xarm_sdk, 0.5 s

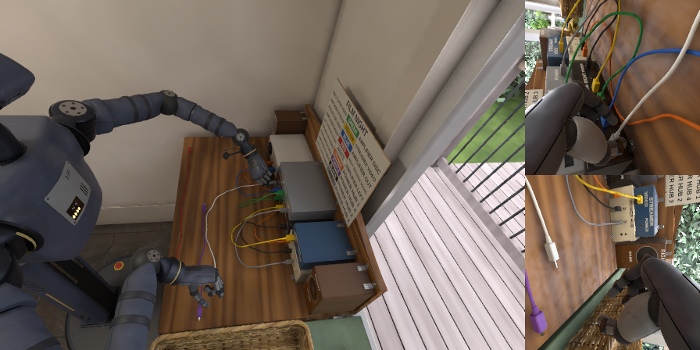R 457 -206 96, 31 -55 -77, 89 46 3, 16, tips 15 25 124, 15 69 125, 6 44 74, -10 40 66, -21 39 59. L 677 263 42, 64 -1 -77, 2 100 0, 9, tips 15 -30 125, 15 -64 125, 7 -43 71, -10 -41 65, -22 -40 58. Base. Camera 501 -439 870, 14 66 -74, 99 -12 9
right.set_servo_cartesian([456.8, -206.4, 95.9, 178.1, 39.2, 116.3])
right.set_gripper_position(142)
right.move_thumb(15.3, 25.1, 124.0)
right.move_index(15.4, 68.6, 125.4)
right.move_middle(6.3, 43.7, 73.9)
right.move_ring(-9.7, 40.2, 65.9)
right.move_little(-20.9, 38.8, 59.4)
left.set_servo_cartesian([677.0, 262.6, 41.7, -180.0, 39.8, 179.1])
left.set_gripper_position(82)
left.move_thumb(14.9, -29.5, 124.5)
left.move_index(15.2, -64.3, 125.4)
left.move_middle(6.5, -43.3, 71.0)
left.move_ring(-9.9, -40.7, 64.7)
left.move_little(-21.8, -39.6, 58.1)
base.move(0.0, 0.0, 0.0)

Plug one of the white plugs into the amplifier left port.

right.set_servo_cartesian([456.8, -206.4, 95.8, 178.1, 39.2, 116.3])
right.move_thumb(15.4, 24.7, 124.8)
right.move_index(15.3, 68.2, 125.4)
right.move_middle(6.2, 43.8, 74.2)
right.move_ring(-9.7, 40.2, 66.1)
right.move_little(-20.7, 38.9, 59.4)
left.set_servo_cartesian([679.2, 263.0, 38.8, -180.0, 39.8, 179.1])
left.set_gripper_position(3)
left.move_thumb(16.0, -48.8, 119.6)
left.move_index(17.6, -45.6, 120.5)
left.move_middle(6.6, -43.2, 72.2)
left.move_ring(-9.9, -40.6, 63.7)
left.move_little(-21.1, -39.7, 57.6)
